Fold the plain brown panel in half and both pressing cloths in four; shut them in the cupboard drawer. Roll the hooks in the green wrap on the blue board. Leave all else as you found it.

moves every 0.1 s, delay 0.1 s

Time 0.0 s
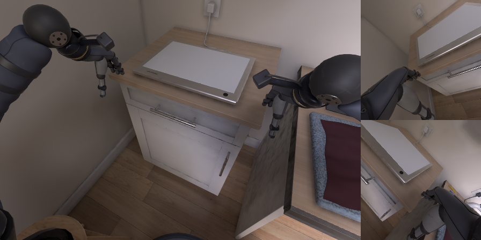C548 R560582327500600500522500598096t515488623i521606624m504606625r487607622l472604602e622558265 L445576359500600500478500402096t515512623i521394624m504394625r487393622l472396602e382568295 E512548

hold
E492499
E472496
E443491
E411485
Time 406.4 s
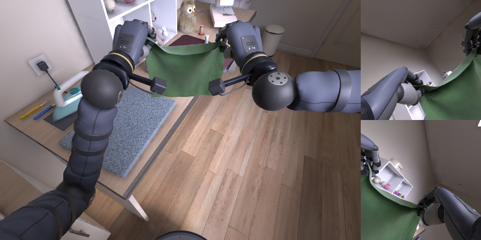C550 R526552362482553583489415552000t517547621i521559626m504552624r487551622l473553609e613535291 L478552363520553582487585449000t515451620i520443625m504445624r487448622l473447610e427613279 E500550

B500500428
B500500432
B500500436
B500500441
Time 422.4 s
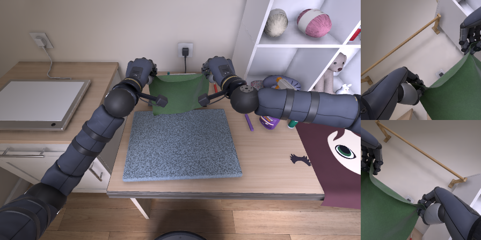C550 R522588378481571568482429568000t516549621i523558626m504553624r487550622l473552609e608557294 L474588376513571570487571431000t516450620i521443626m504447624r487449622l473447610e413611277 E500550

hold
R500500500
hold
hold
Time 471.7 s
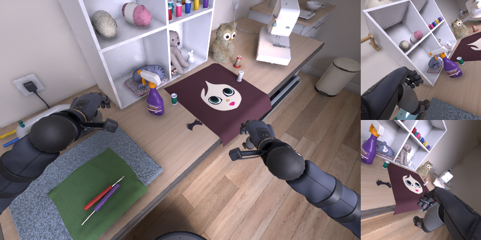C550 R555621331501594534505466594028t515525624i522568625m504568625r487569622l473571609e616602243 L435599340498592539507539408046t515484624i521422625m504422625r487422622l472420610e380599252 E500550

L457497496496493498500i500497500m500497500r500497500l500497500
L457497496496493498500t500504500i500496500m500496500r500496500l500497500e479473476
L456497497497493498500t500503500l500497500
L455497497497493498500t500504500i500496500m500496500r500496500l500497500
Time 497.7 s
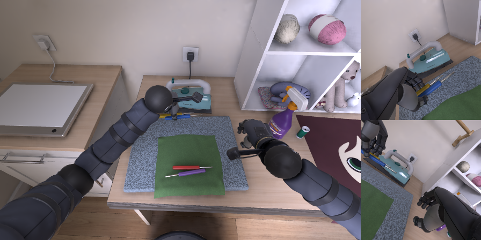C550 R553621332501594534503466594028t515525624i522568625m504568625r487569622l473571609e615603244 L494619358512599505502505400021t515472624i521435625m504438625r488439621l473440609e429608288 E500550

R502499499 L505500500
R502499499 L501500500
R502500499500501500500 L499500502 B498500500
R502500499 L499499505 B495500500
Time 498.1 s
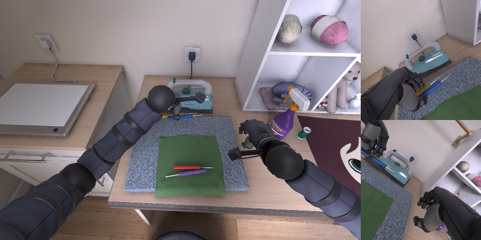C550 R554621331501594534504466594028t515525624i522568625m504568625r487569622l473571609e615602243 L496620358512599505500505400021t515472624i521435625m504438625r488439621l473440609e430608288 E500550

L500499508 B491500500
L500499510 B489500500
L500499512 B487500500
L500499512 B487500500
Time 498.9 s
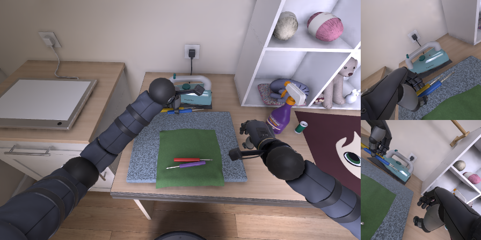C550 R555621331502594534505466594028t515525624i522568625m504568625r487569622l473571609e615602243 L495620366512599505500505400021t515472624i521435625m504438625r488439621l473440609e432605292 E500550

hold
hold
Lr500501500
hold
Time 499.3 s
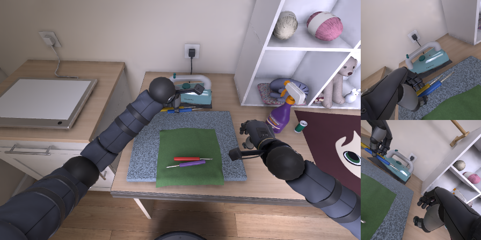C550 R555621331502594534505466594028t515525624i522568625m504568625r487569622l473571609e615602242 L495620366512599505500505400021t515472624i521435625m503438625r487439621l473440609e432605292 E500550

hold
hold
Lr501502499
hold
hold
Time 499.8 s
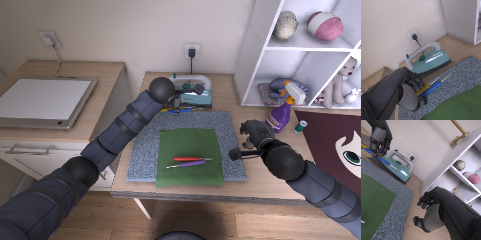C550 R555621331502594534505466594028t515525624i522568625m504568625r487569622l473571609e615602243 L495620366512599505500505400021t515472624i521435625m503438625r487439621l473440609e432605292 E500550

Lr500501500
hold
hold
hold
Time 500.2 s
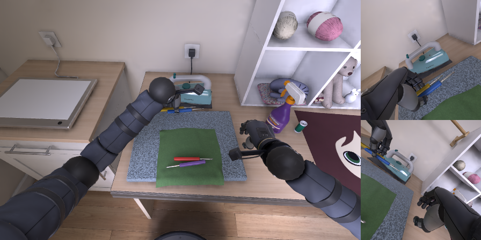C550 R555621331502594534505466594028t515525624i522568625m504568625r487569622l473571609e615602243 L495620366512599505500505400021t515472624i521435625m503438625r488439621l473440609e432605292 E500550

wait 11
Lm501509497
hold
Lr500502499
hold
hold
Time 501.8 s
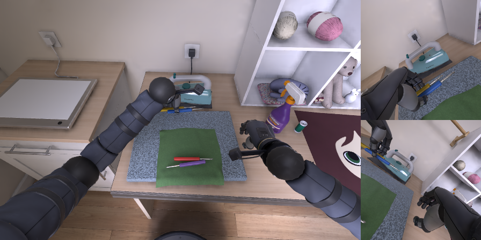C550 R555621331502594534505466594028t515525624i522568625m504568625r487569622l473571609e615602243 L495620366512599505500505400021t515472624i521435625m504437626r488439621l473440609e432605292 E500550

Lm501509496
Lr500501500
hold
hold
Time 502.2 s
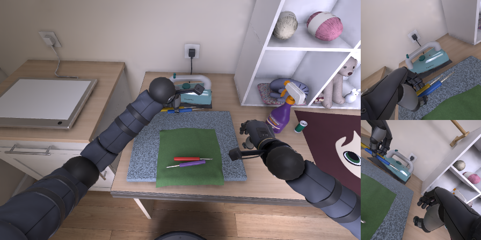C550 R555621331502594534505466594028t515525624i522568625m504568625r487569622l473571609e615602243 L495620366512599505500505400021t515472624i521435625m505437626r487438621l473440609e432605292 E500550

Lr500502499
hold
hold
hold
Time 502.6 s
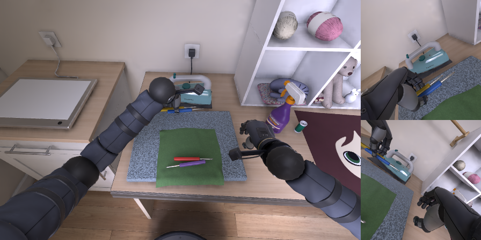C550 R555621331502594534505466594028t515525624i522568625m504568625r487569622l473571609e615602243 L495620366512599505500505400021t515472624i521435625m505437626r487439621l473440609e432605292 E500550

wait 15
Lt501480494
hold
hold
Lt500480494m500509496
hold
hold
hold
hold
R483505497497499501500t500498500i499502500m500502500r500502500l500502500
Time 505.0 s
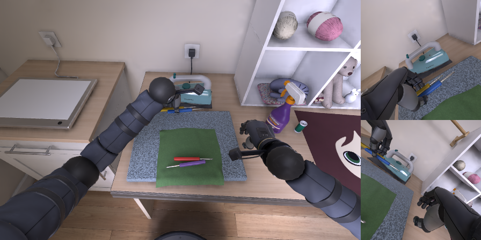C550 R555621331502594534505466594028t515525624i522568625m504568625r487569622l473571609e615602243 L495620366512599505500505400021t515472624i521435625m504438626r487439621l473440609e432605292 E500550

R466509493494497503500t500496500i499504500m500504500r500504500l500504500
R458511492493497504500i500504500
R458511492493497503500t500496500i500504500m500503500r500504500l500504500
R459511492493497503500t500497500m500503500r500503500l500503500
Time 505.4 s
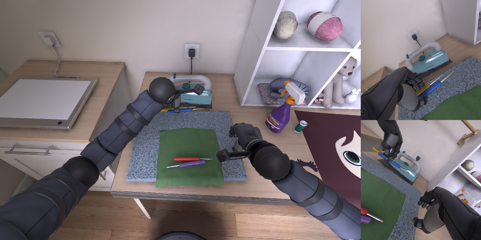C550 R543624328497596528503472596034t515522624i521572625m504572625r487572622l473574609e607609247 L495620366512599505500505400021t515472624i521435625m504438625r487439621l473440609e432605292 E500550

R460511492493496504500t500496500i500503500m500504500r500504500l500504500e471516515
R459511492493496504500i500503500e471514514
R460511493493497503500l500502500e470513512
R467511494494499502500 Lr501501500
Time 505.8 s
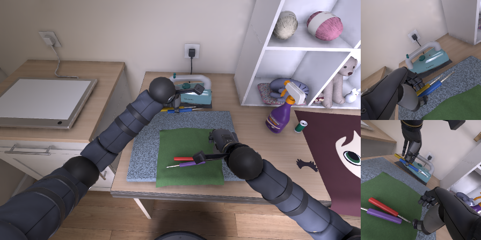C550 R525629325491598517499483598042t515518624i521575625m504576625r487576622l473578609e594617253 L495620366512599505500505400021t515472624i521435625m504438625r487439621l473440609e432605292 E500550

R475511496494500501500t500499500i500501500m500501500r500501500l500501500
R480512497494500500500
R480511497495500500500t500499500
R479511497495500500500
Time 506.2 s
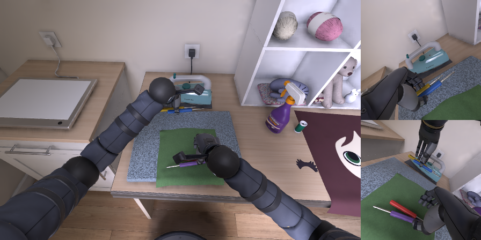C550 R513634322490599508499492600044t515517624i521577625m504577625r487577622l473579609e583621257 L495620366512599505500505400021t515472624i521435625m504437626r488438621l473440609e432605292 E500550

R480511498495500500500
R488511499
R496510499
R500510499
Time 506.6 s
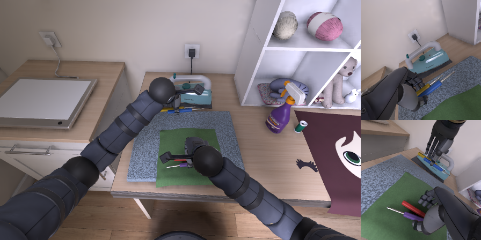C550 R506639321490599502499498600045t515517624i521577625m504577625r487577622l473579609e576623258 L496620366512599505500505400021t515472624i521435625m504437626r488438621l473440609e432605292 E500550

R500510500r500497500l500497500
R500506500t501505500i500497500m500498500
R500502499t500503500m500496500r500497500
R500500498t500505500i500495500m500495500r500497500l500497500
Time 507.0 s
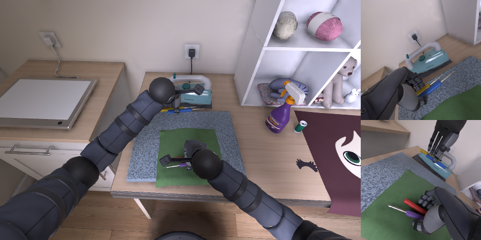C550 R505643321490599502499498600044t515518624i521576625m504577625r487575622l473577609e576624256 L495620366512599505500505400021t515472624i521435625m504437626r488438621l473440609e432605292 E500550

Rt500503500i500498500m500499500r500497500l500497500
Rt500502500i500498500m500498500
Rt500502500i500498500r500497500l500497500
R500500499i500497500m500496500
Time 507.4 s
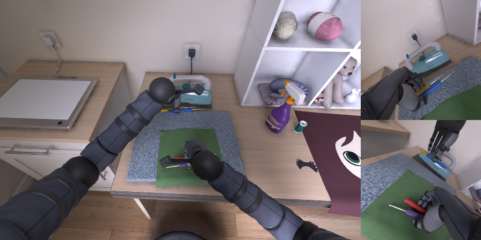C550 R505643321490599502499498600035t515522624i521572625m504573625r487572622l473574609e576624256 L495620366512599505500505400021t515472624i521435625m504437626r488438621l473440609e432605292 E500550

Rt500503500m500499500
Rt501507499i500496499m500498499
Rt500501500i500499500m500499500r500498500l500498500
Rt500504499i500497499m500497499
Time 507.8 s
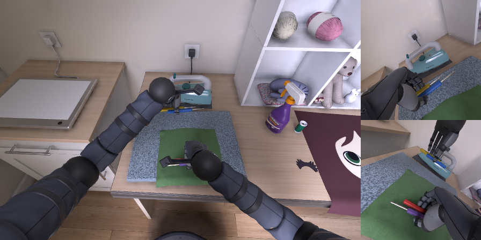C550 R505643321490599502499498600027t516527624i521568625m504570625r487570622l473572609e576624256 L495620366512599505500505400021t515472624i521435625m504437626r488438621l473440609e432605292 E500550

R500500499t500499500i500501500m500501500
Rt500504500i500498500m500499500
Rt500499500i500501500m500500501
Rt500504500i500498500m500498500
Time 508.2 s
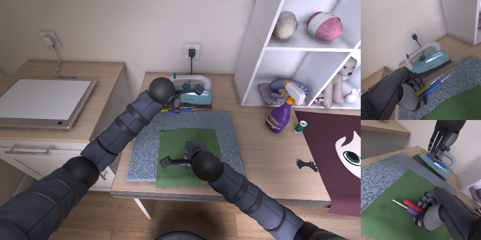C550 R505643320490599502499498600025t515528624i521568625m504569625r487568622l473570609e576624256 L495620366512599505500505400021t515472624i521435625m504437626r488438621l473440609e432605292 E500550

Rr500496500l500495500
Rt500506499i500496500m500498500r500495500
R499499499m500498499 Li500508498
Rt500507498i500495499m500497499r500498499l500497500
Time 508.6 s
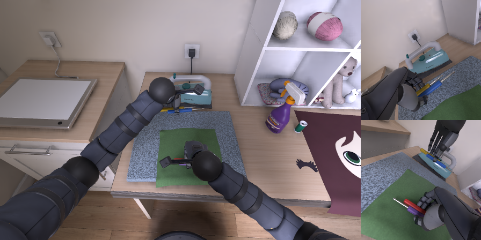C550 R505643320490599502499498600023t516529624i521567625m504567625r487566622l473566609e576624256 L495620366512599505500505400021t515472624i521435625m504437626r488438621l473440609e432605292 E500550

R500500500
Rt500507498i500495499m500498500
Rr500499500
Rr501500500
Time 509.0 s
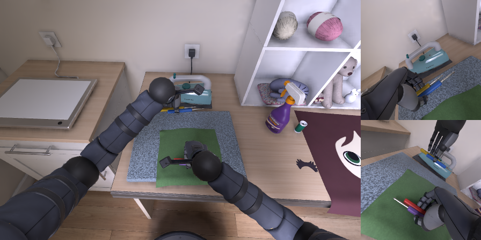C550 R505643320490599502499498600022t516529624i521566625m504566625r487565621l473564609e576624256 L495620366512599505500505400021t515472624i521435626m504437626r488438621l473440609e432605292 E500550

hold
Rr500499500
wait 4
Rt500505499i500497499m500499500
Rt500501500i500499500
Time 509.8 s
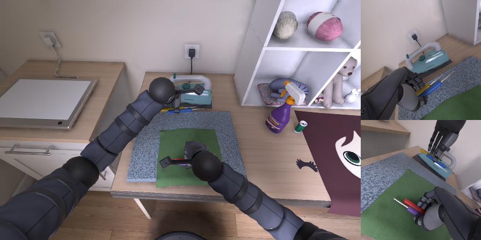C550 R505643320490599502499498600022t516529624i521566625m504566625r487566622l473564609e576624255 L495620366512599505500505400021t515472624i521435626m504437626r488438621l473440609e432605292 E500550

Rt500499500i500501500m500501500r500501500l500501500
Rt500498500i500502500m500503500r500503500l500503500
R500499500i500502500
hold
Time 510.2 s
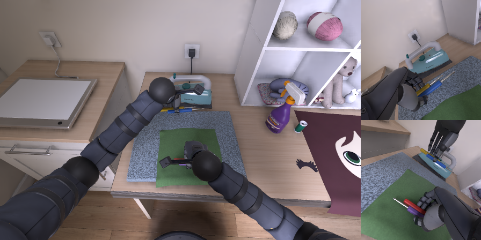C550 R505643320490599502499498600025t516527624i521568625m504568625r487567622l473565609e576624256 L495620366512599505500505400021t515472624i521435626m504437626r488438621l473440609e432605292 E500550

R500498500t500498500i500501500r500503500l500505500
R501492499i500501500l500506500
R502484499t500497500i500501500m500501500e500498508
R502481500i500501500e499497510
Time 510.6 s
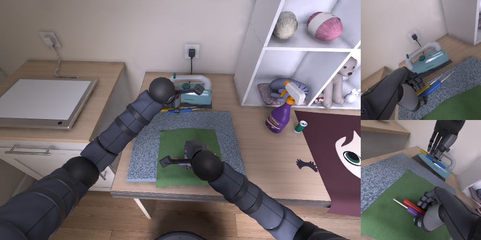C550 R506642320490599502499498600028t515526624i521569625m504569625r487570622l473570609e576624256 L495620366512599505500505400021t515472624i521435626m504437626r488438621l473440609e432605292 E500550

R505483500t500498500i500501500m500501500r500501500l500502500e503497507
R517488498505497500500i500501500m500501500
R530493497510494500500t500498501i500501500m500501500
R536496496511492500500i500501500m500501500
